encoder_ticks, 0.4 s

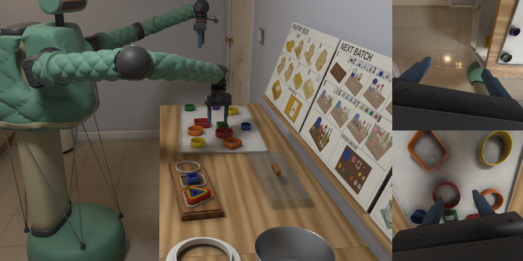R joints 104 31 -111 99 -80 74 -44, 794 -73 90, 0 -1 -100, -95 -32 1, 62. L joints 99 82 -78 106 -83 109 -155, 630 609 314, 0 0 -100, 0 -100 0, 110. Torso joints 603. Base. Camera 930 -1704 704, -13 92 -38, 99 14 0
3228,2401,780,3169,1133,2895,1542,62,3177,2979,1157,3253,1103,3292,289,110,603,0,0,2048

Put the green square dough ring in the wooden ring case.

3200,2291,800,3101,1132,2892,1595,62,3177,2979,1157,3254,1103,3292,290,110,603,0,0,2048
